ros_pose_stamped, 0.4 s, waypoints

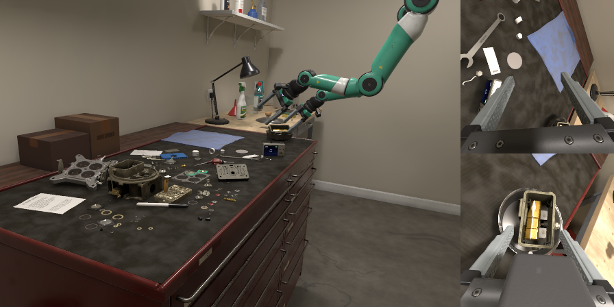R 502 -236 78, 70 0 -72, 45 -77 44, 80. L 531 133 186, 73 -14 -67, 56 -45 70, 80. Base. Camera 113 1592 406, 35 -90 -26, -93 -37 4
right_pose: {position: {x: 0.5018, y: -0.2364, z: 0.0781}, orientation: {x: 0.873, y: 0.311, z: 0.354, w: 0.126}}
right_gripper: {position: 0.0797}
left_pose: {position: {x: 0.5312, y: 0.1327, z: 0.1858}, orientation: {x: 0.793, y: 0.454, z: 0.308, w: 0.263}}
left_gripper: {position: 0.0800}
base: {forward: 0.0000, left: 0.0000, turn_left: 0.000}

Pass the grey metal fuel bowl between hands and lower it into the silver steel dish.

right_pose: {position: {x: 0.4690, y: -0.2365, z: 0.1396}, orientation: {x: 0.868, y: 0.309, z: 0.367, w: 0.130}}
left_pose: {position: {x: 0.5311, y: 0.1327, z: 0.1859}, orientation: {x: 0.793, y: 0.455, z: 0.309, w: 0.263}}
base: {forward: 0.0000, left: 0.0003, turn_left: 0.000}
